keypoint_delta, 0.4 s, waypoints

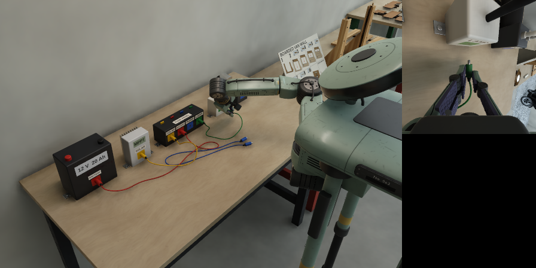R 130 890 1409, 28 79 55, 55 -60 58, 13. Base. Camera 1767, 0 59 81, 100 1 0

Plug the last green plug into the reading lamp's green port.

R498506504508490511494505495 B500500500
